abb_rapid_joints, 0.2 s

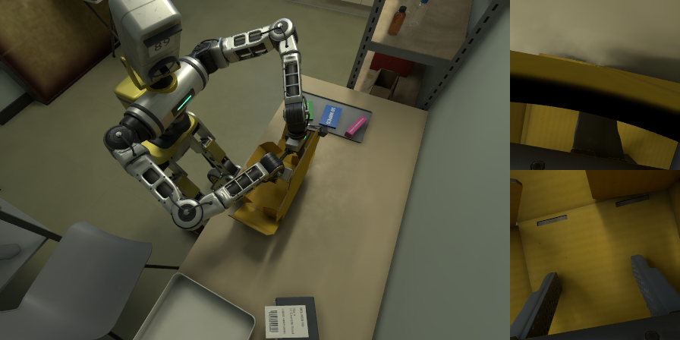R joints 73 18 -82 86 84 -71 -25, 457 43 18, -1 40 -92, 100 1 0, 69. L joints 111 28 -117 95 95 -66 65, 507 115 89, 22 0 -97, 1 -100 0, 0. Torso joints 334. Base. Camera 654 -424 908, -28 42 -86, 87 49 -5
T_ROB_R: MoveAbsJ [72.9,18.2,-81.5,86.3,83.6,-70.6,-25.3], vmax, fine, tool0;
T_ROB_R: g_MoveTo 68.9;
T_ROB_L: MoveAbsJ [110.8,27.5,-117.4,95.0,95.4,-66.0,65.1], vmax, fine, tool0;
T_ROB_L: g_MoveTo 0.0;
Set_torso [333.8];
Set_base [0.0,0.0,0.0];

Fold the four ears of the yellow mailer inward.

T_ROB_R: MoveAbsJ [78.7,19.7,-80.3,89.7,86.1,-79.0,-22.1], vmax, fine, tool0;
T_ROB_R: g_MoveTo 58.6;
T_ROB_L: MoveAbsJ [110.1,27.5,-117.8,94.9,95.4,-65.7,65.2], vmax, fine, tool0;
Set_base [0.1,-0.1,0.0];
